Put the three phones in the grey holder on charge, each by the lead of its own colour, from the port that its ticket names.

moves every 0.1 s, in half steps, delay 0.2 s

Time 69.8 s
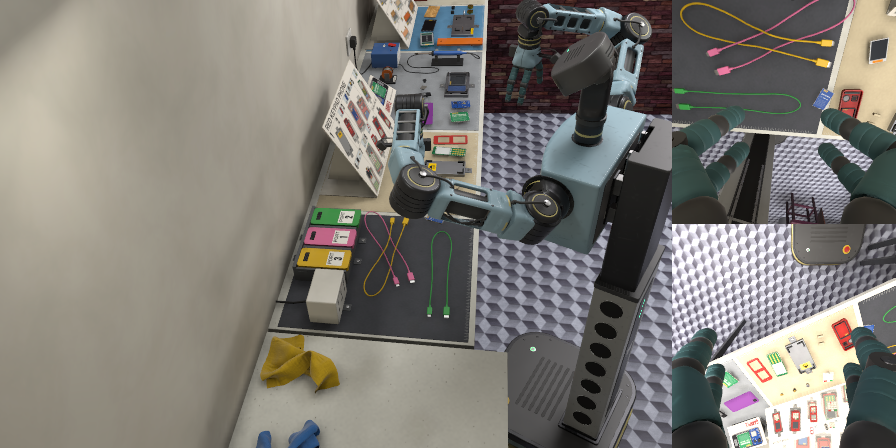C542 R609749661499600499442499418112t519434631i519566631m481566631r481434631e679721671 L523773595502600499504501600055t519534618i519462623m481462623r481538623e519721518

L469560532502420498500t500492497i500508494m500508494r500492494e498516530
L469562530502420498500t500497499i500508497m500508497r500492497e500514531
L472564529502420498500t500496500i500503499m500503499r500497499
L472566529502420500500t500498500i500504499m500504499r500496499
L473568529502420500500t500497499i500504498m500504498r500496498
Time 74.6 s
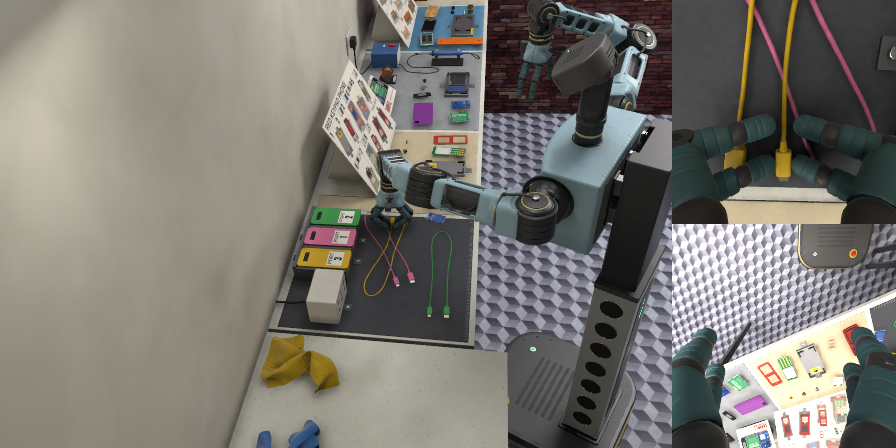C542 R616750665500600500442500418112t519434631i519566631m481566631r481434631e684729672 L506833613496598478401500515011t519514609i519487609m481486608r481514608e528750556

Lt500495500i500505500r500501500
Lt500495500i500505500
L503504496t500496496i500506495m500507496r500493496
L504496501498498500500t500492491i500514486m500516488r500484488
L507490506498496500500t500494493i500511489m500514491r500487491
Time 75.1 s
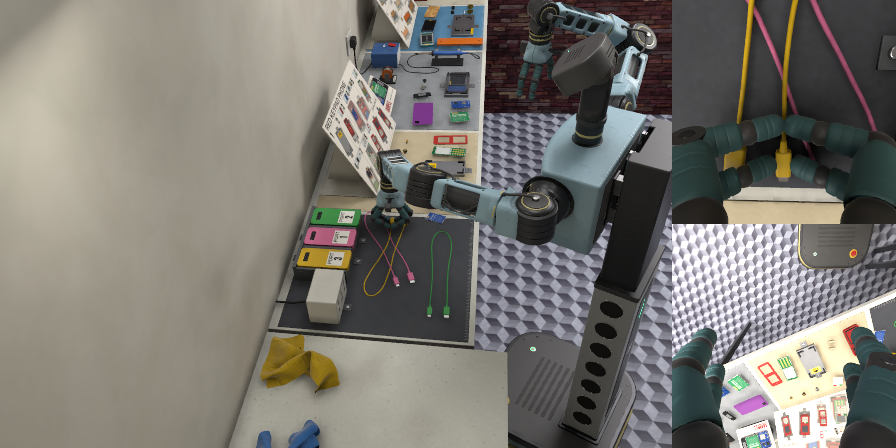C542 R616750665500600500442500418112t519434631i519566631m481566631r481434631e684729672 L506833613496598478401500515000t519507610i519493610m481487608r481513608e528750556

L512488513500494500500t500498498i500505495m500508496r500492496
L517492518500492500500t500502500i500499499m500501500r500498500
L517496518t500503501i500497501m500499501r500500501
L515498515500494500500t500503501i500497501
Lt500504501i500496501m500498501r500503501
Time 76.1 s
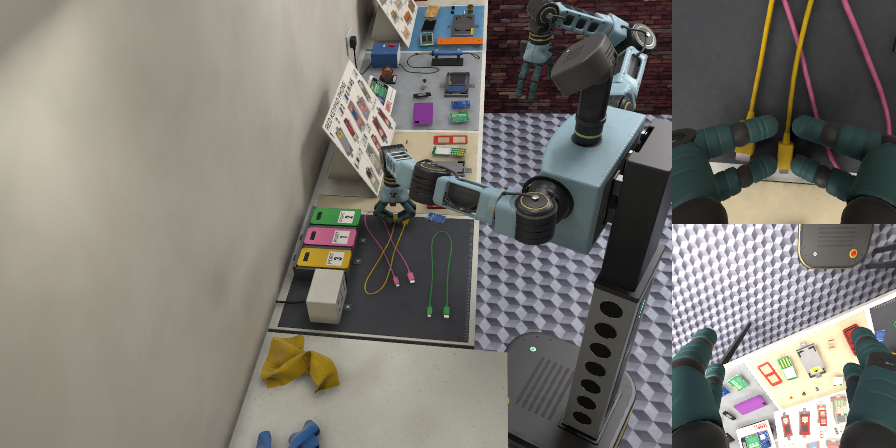C542 R616750665500600500442500418112t519434631i519566631m481566631r481434631e684729672 L509832617498597478400500510013t519515608i519486608m481486608r481514608e531751560

L498496491513500499500t500499500i500500501
L497492487523500499500t500499500i500501500
L497490487533500497500
L500488492538500496500e452466425
L503490496531500496500
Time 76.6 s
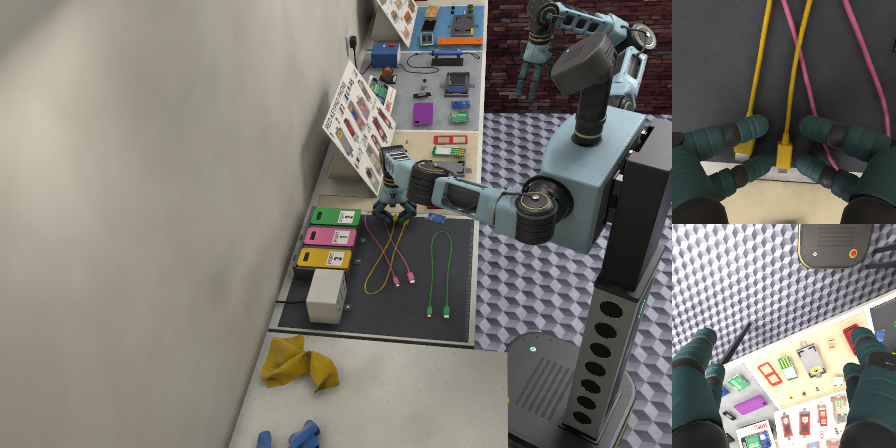C542 R616750665500600500442500418112t519434631i519566631m481566631r481434631e684730672 L509832617498598482400500510021t519518609i519481609m481482609r481518609e529750557

L502492498
hold
hold
hold
hold
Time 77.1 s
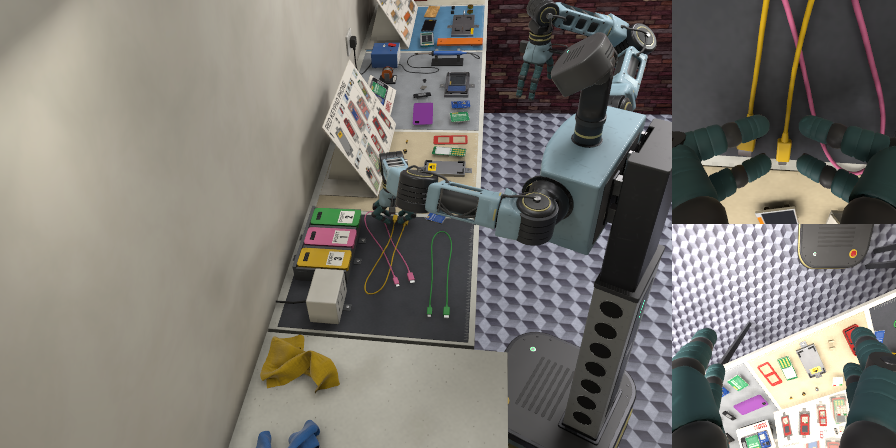C542 R616749665500600500442500418112t519434631i519566631m481566631r481434631e684730672 L509830616499600499400499510020t519518609i519482609m481482609r481518609e522745547

L500502492506508499500m500501500r500499500
L498504489511514498500t500499500
L499512487511514498500
L498518489509510498500
L500522492504506499500
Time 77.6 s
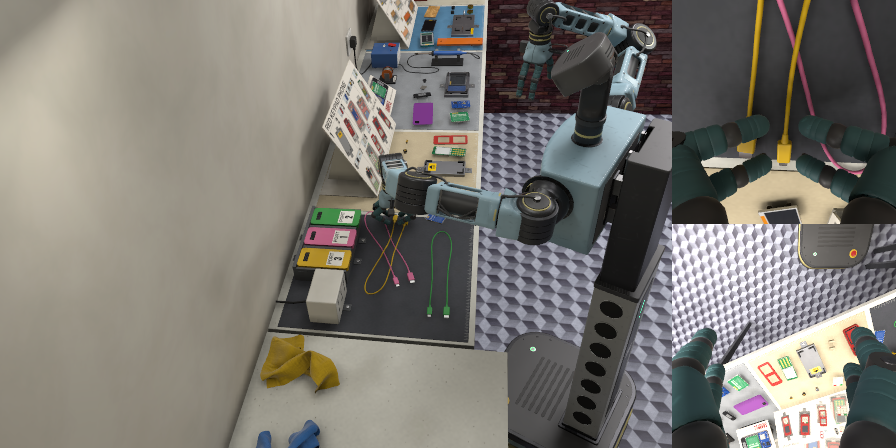C542 R616750665500600500442500418112t519434631i519566631m481566631r481434631e684730672 L509831616500600503401500514020t519518609i519482609m481483609r481518609e522745545

L499522496t500495500i500505500m500505500r500495500
L501516496
Lt500497500i500505500m500505500r500495500
Lt500502501i500505500m500505500r500495500
Li500504501m500500501r500499500
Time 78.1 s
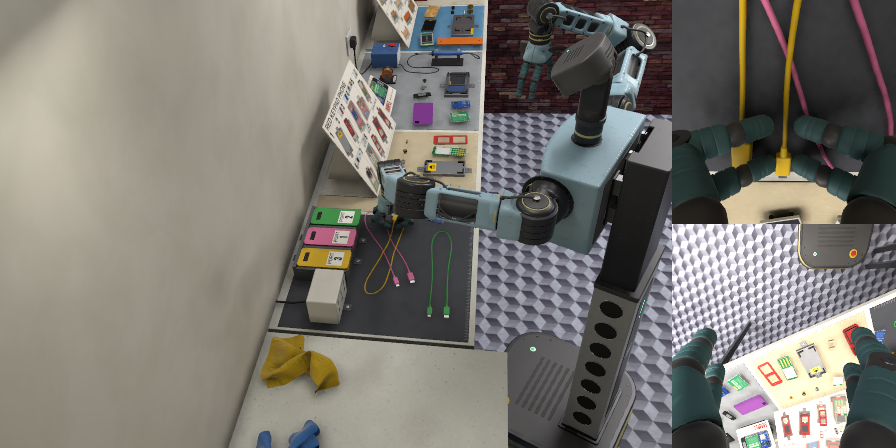C542 R616749665500600500442500418112t519434631i519566631m481566631r481434631e684730672 L508834615501600505402500517014t519515608i519485609m481486609r481514609e521747543

L503508496t500502501i500504501m500499500r500501500
Li500504501
Li500505501
Li500504501
Li500504501r500499500
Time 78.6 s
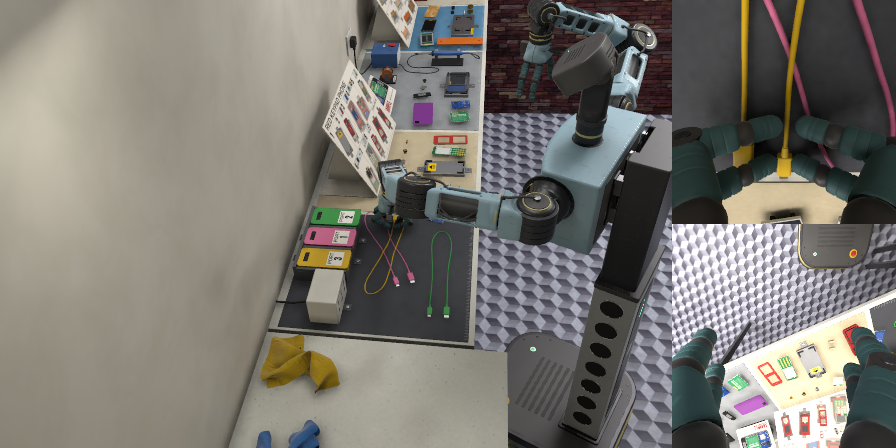C542 R616750665500600500442500418112t519434631i519566631m481566631r481434631e684730672 L508834615500600505402499518008t519516608i519492609m481487609r481514609e521747544

Li500504501
Li500504501
Lt500499500i500501499m500503498r500497498
Lt500493496i500508492m500512492r500488492
Lt500487491i500516483m500520483r500480483
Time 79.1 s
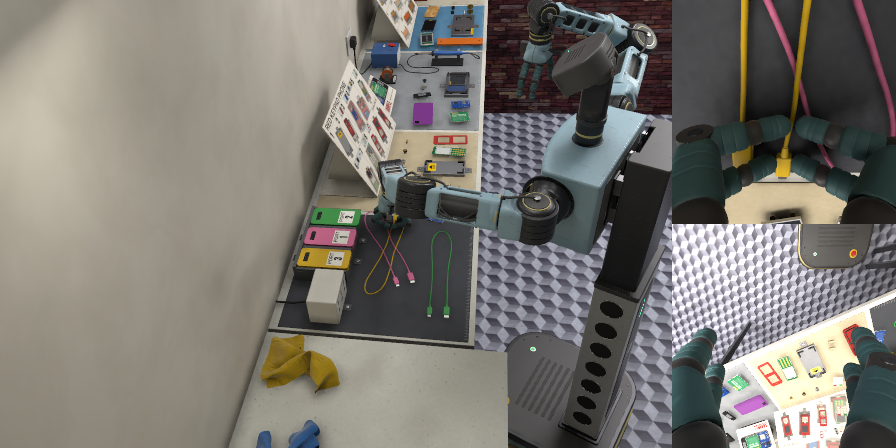C542 R616750665500600500442500418112t519434631i519566631m481566631r481434631e684729672 L508834615500600505402499518002t519516608i519498609m481487609r481513609e521747544

Lt500484487i500519476m500523475r500477475
Lt500487490i500517482m500521480r500479480
Lm500520482r500480482
Lm500520481r500480481
Lt500487490i500517481m500521480r500479480
hold
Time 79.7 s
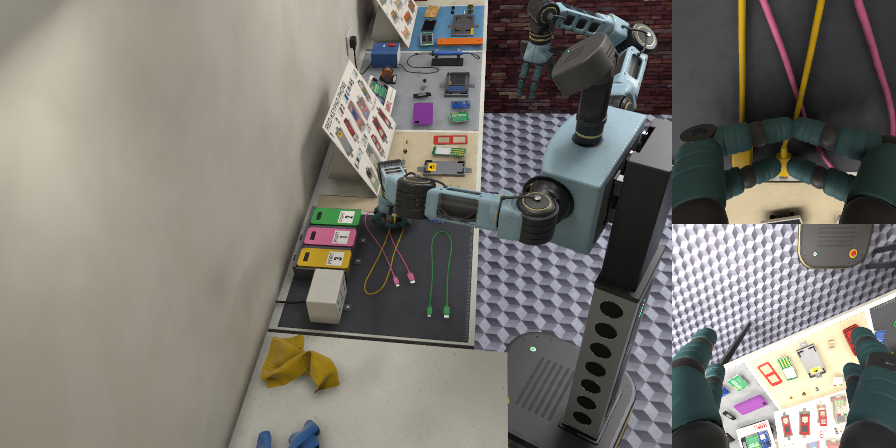C542 R616749665500600500442500418112t519434631i519566631m481566631r481434631e684729672 L508834615501600506402500518000t519512606i519500606m481490606r481510606e521747543

Lt500487489i500518480m500522479r500478479
Lt500486488i500519479r500478478
L501504496m500522478
L501488494
L500466490i500519478
L499436475
L497410456500494500500m500522476r500477476
L492400429500478500500
L489404404500460500500
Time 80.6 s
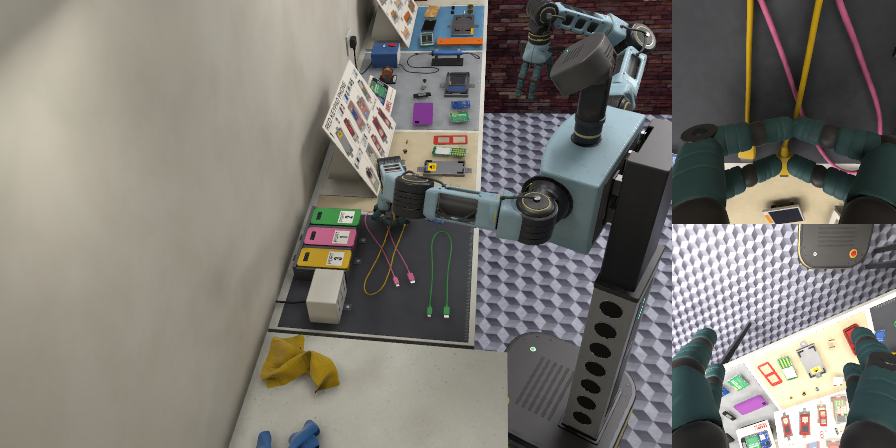C542 R616750665500600500442500418112t519434631i519566631m481566631r481434631e684729672 L508828614501600506402500517000t519512606i519501606m481491608r481510608e520745541

L487422393498442498500
L486442391498432498500
L485462397498426498500
L483478405498422498500e503476417
L483488413498420498500
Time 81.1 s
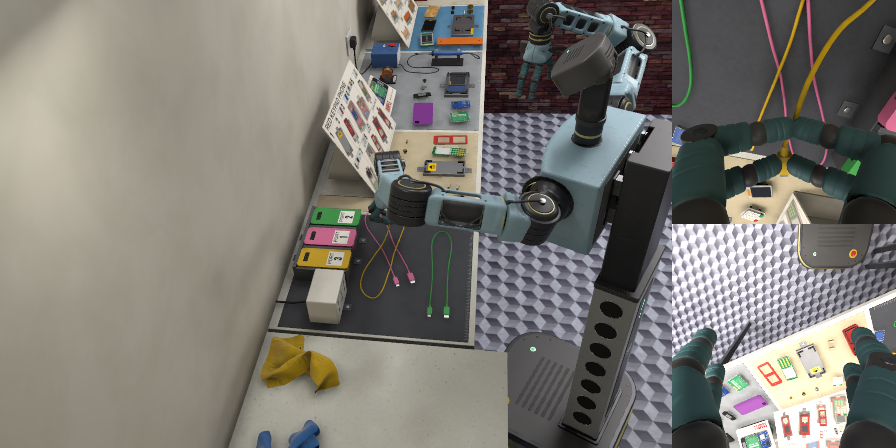C542 R616749665500600500442500418112t519434631i519566631m481566631r481434631e684730672 L506813596499600506401500487000t519512606i519501606m481491608r481510608e517733523

L484496419498420498500
L483504425498422498500
L482508431500422500500e505514446
L479514434498422500500e505522448
L478518438500422500500e505520454
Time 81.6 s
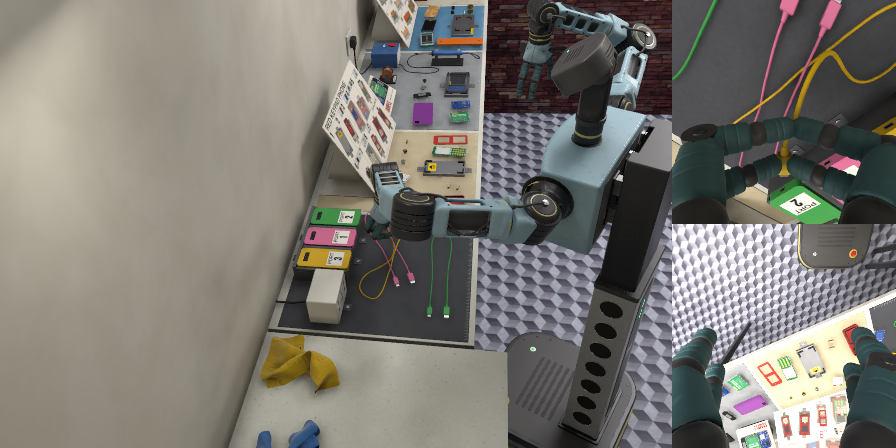C542 R616749665500600500442500418112t519434631i519566631m481566631r481434631e684729672 L502811580497600505421501439000t519512606i519500606m481491608r481510608e517730508

L475524444498422500500e505516464
L472532447500424500500e504522470
L465540454500432500500e501534478
L457546460500444500500
L454542474500464500500
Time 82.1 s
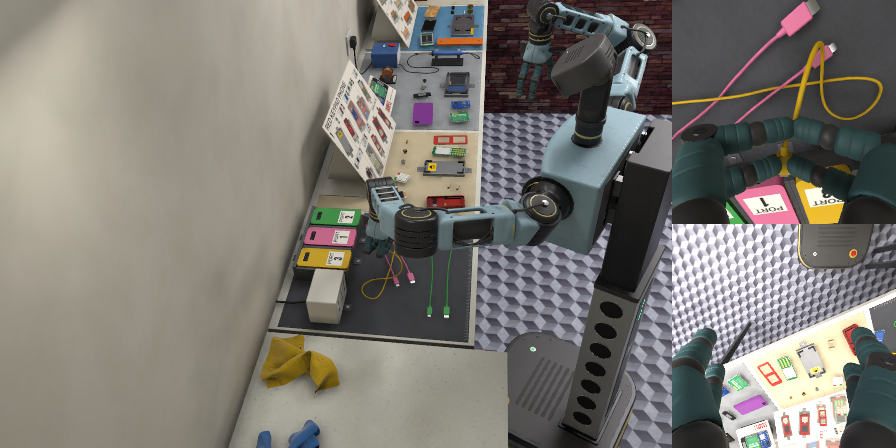C542 R616749665500600500442500418112t519434631i519566631m481566631r481434631e684730672 L497816569495600502461501408000t519512606i519501606m481491608r481510608e519734499

L456534487
L468520495
L482510498
L492502498500498502500
L498500498
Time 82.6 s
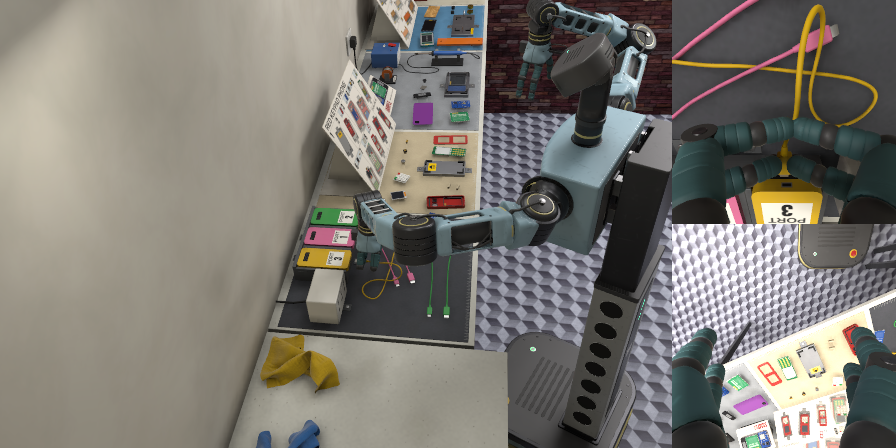C542 R616749665500600500442500418112t519434631i519566631m481566631r481434631e684730672 L489822565495600501480500402000t519512606i519501606m481491608r481510608e518739498

hold
hold
hold
L498500498501500504500
L495500497500502508500
L493500496
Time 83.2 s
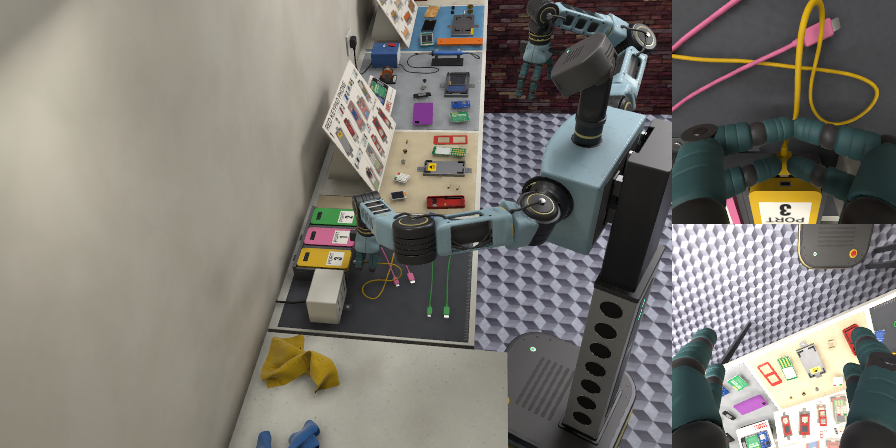C542 R616749665500600500442500418112t519434631i519566631m481566631r481434631e684730672 L488823565495600501481500402000t519512606i519501606m481491608r481510608e518739499

L488500498
L486500499
L485500501
L487498501
L489500502r500477475
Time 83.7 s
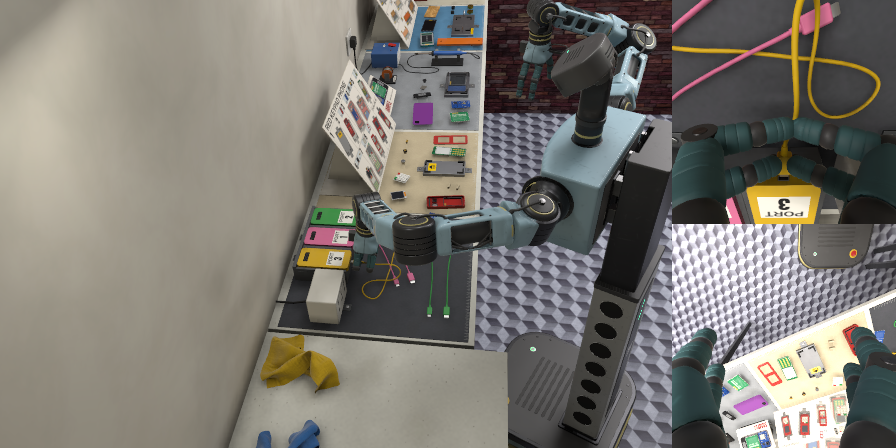C542 R616749665500600500442500418112t519434631i519566631m481566631r481434631e684730672 L486823565491600501480500402000t519512606i519501606m481491608r481510608e518739499

L489500502
L487500501
L485500501
L485500501
L485500501
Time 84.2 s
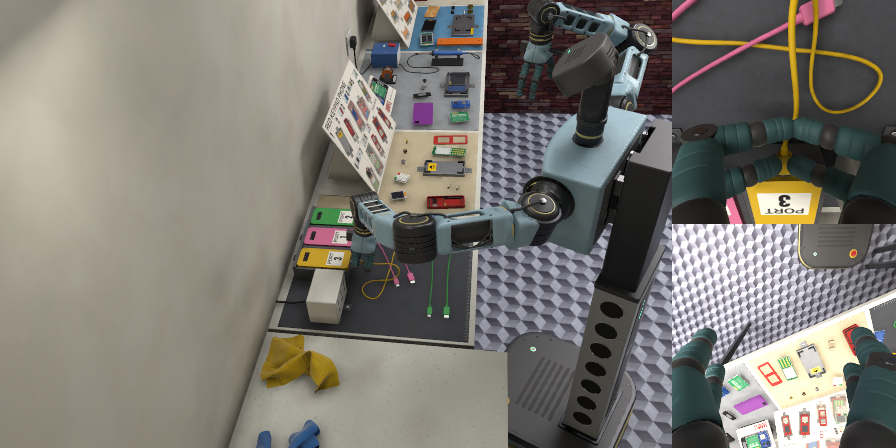C542 R616749665500600500442500418112t519434631i519566631m481566631r481434631e684729672 L485823566491600501480499402000t519512606i519501606m481491608r481510608e518739500

L485500501
L487502501
L498502498
hold
hold
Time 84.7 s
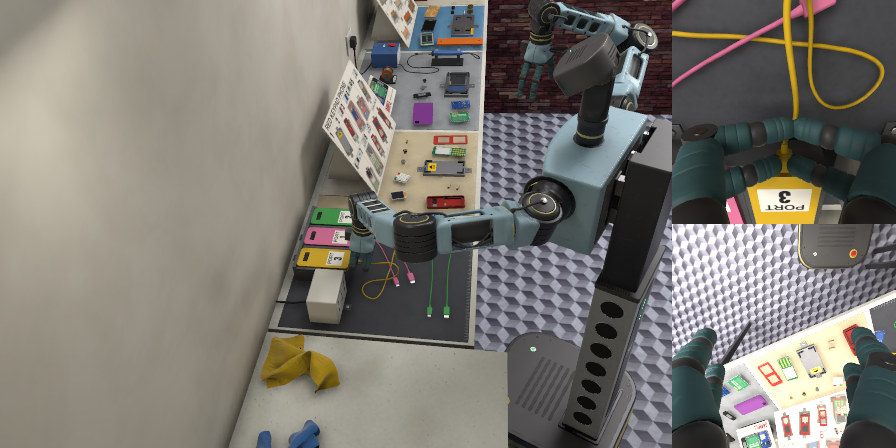C542 R617749665500600500442500418112t519434631i519566631m481566631r481434631e683729672 L484823566491600501480499402000t519512606i519501606m481491608r481510608e517739501

hold
hold
hold
L500500498500500500500
hold
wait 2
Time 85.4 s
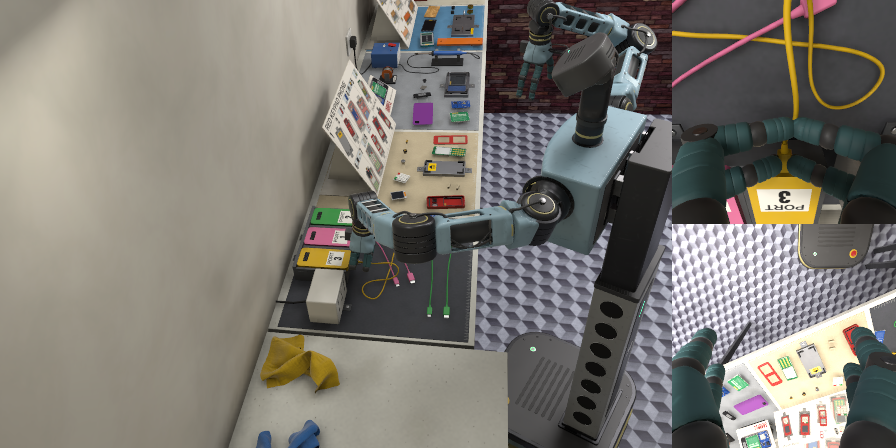C542 R616750665500600500442500418112t519434631i519566631m481566631r481434631e683729672 L484823566491600501481499402000t519512606i519501606m481491608r481510608e517739500

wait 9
Li500518479m500522477r500477476
Lt500491493i500509489m500515486r500484485
L498502498t500499500i500493499m500501497r500497496
Lt500505503i500483503m500493501r500506501
Lt500506503i500482503m500491501r500508501
Lt500506503i500486503m500491503
Lt500502501i500494501m500495502r500504501
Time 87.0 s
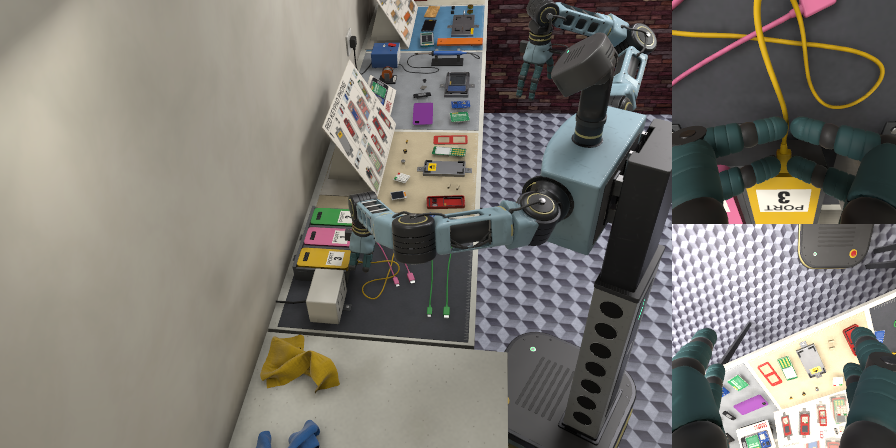C542 R616749665500600500442500418112t519434631i519566631m481566631r481434631e684730672 L484823566491600501481499402006t519514608i519491607m481488607r481512608e517739500

Lm500499500
L504496499i500501500m500501500
L504494499
L506486499t500504500i500497500m500497500r500504500
L514470503m500496500
L525454515
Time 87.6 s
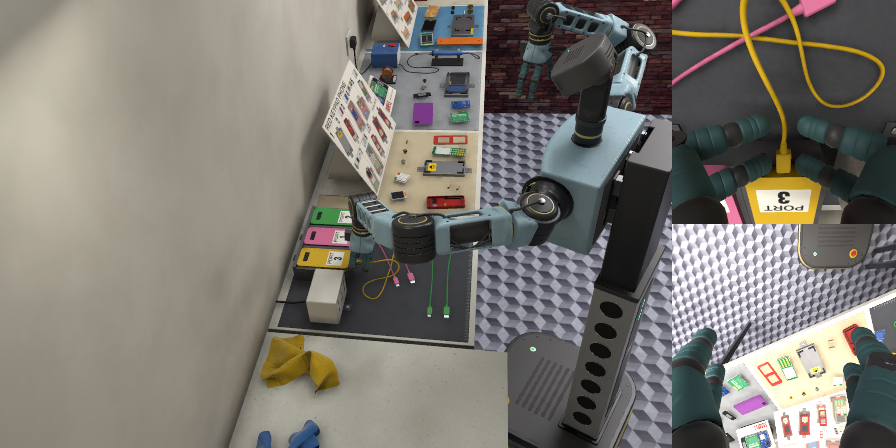C542 R616749665500600500442500418112t519434631i519566631m481566631r481434631e684730672 L484823566491600501480499402018t519517609i519483609m481483609r481517609e517739500

L545442538
L563442560500510498500
L570450578498532498500
L569466582499554496500
L560480576497570495500
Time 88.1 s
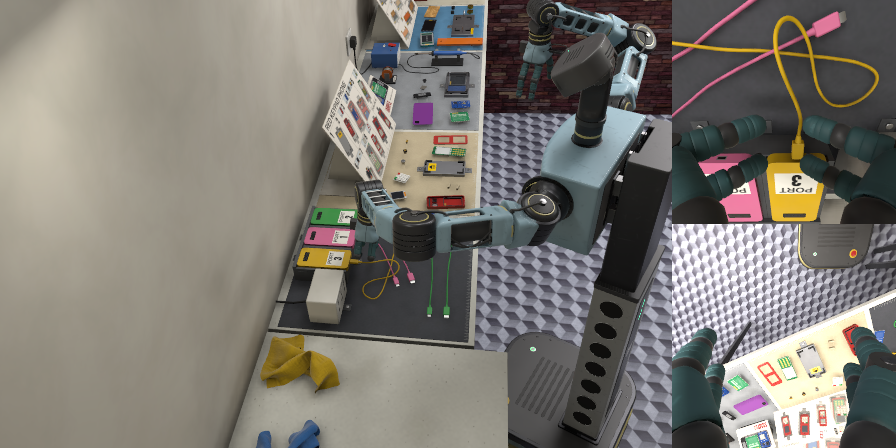C542 R616749664500600500442500418112t519434631i519566631m481566631r481434631e684730672 L489815570491600501480500402026t519521609i519479609m481479609r481521609e518736500

L552490566497578493500e494492556
L545496558497582493500
L540500553497582493500
L536504550497582495500
L535506548497582495500
